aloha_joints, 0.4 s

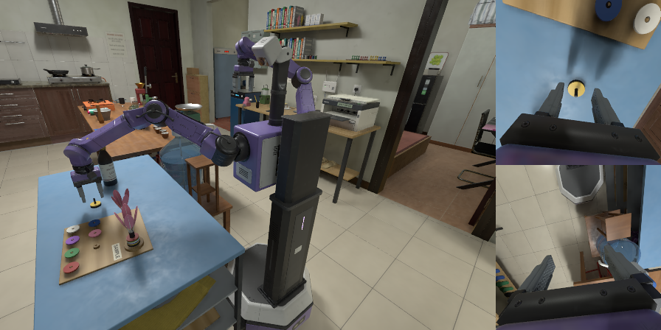R joints 154 20 66 73 21 -141 105, 414 -92 457, 0 0 -100, 0 100 0, 94. L joints 126 31 -50 66 49 -72 -47, 403 694 57, 0 0 -100, -2 100 0, 53. Torso joints 603. Base. Camera -617 675 604, 71 -56 -42, -61 -79 4
[2.193, 0.546, -0.874, 1.148, 0.860, -1.249, -0.817, 0.56, 2.687, 0.342, 1.145, 1.278, 0.367, -2.463, 1.833, 1.00, 0.603, 0.000, 0.000, 0.000]

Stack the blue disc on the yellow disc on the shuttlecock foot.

[2.400, 0.562, -1.055, 1.412, 0.807, -1.132, -1.072, 0.56, 2.687, 0.343, 1.145, 1.279, 0.366, -2.462, 1.832, 1.00, 0.602, 0.000, 0.000, 0.000]
